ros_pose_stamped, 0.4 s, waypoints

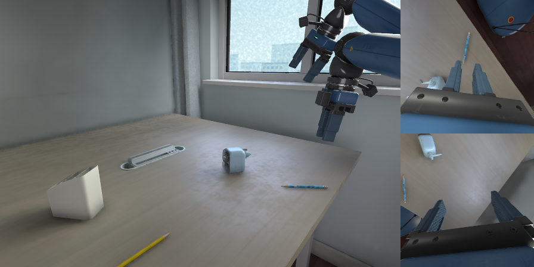R 521 -198 330, 50 2 -87, 75 -52 42, 94. L 375 -53 167, 10 10 -99, -67 74 0, 26. Camera 195 600 355, 69 -66 -29, -70 -72 -1
right_pose: {position: {x: 0.5211, y: -0.1982, z: 0.3301}, orientation: {x: 0.840, y: 0.477, z: 0.230, w: 0.119}}
right_gripper: {position: 0.0940}
left_pose: {position: {x: 0.3749, y: -0.0535, z: 0.1666}, orientation: {x: -0.356, y: 0.932, z: 0.027, w: 0.065}}
left_gripper: {position: 0.0258}

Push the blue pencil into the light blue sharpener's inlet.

right_pose: {position: {x: 0.5208, y: -0.1989, z: 0.2344}, orientation: {x: 0.840, y: 0.476, z: 0.230, w: 0.119}}
left_pose: {position: {x: 0.3749, y: -0.0533, z: 0.0707}, orientation: {x: -0.357, y: 0.931, z: 0.027, w: 0.065}}
